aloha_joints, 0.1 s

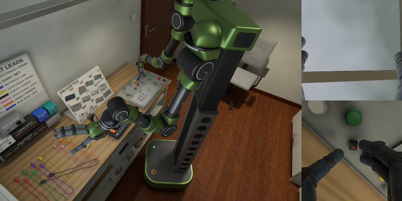R joints 57 14 57 -10 -32 -166, 350 -651 61, 0 0 -100, -43 90 0, 22, tips 0 -20 146, 12 19 147, -12 19 147. L joints 29 9 132 0 -98 0, 565 486 565, 87 48 -12, -11 -6 -99, 126, tips 0 75 145, 12 -74 147, -12 -74 147. Torso joints 825. Base. Camera 277 833 1184, -3 -70 -72, -100 -3 7
[0.505, 0.149, 2.310, 0.002, -1.710, -0.004, 1.00, 0.000, 0.075, 0.145, 0.012, -0.074, 0.147, -0.012, -0.074, 0.147, 0.993, 0.238, 1.003, -0.168, -0.551, -2.899, 0.18, 0.000, -0.020, 0.146, 0.012, 0.019, 0.147, -0.012, 0.019, 0.147, 0.825, 0.000, 0.000, 0.000]

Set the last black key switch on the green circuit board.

[0.505, 0.149, 2.310, 0.002, -1.710, -0.004, 1.00, 0.000, 0.075, 0.145, 0.012, -0.074, 0.147, -0.012, -0.074, 0.147, 0.988, 0.252, 0.952, -0.207, -0.519, -2.845, 0.17, 0.000, -0.020, 0.146, 0.012, 0.018, 0.147, -0.012, 0.019, 0.146, 0.825, 0.000, 0.000, 0.001]
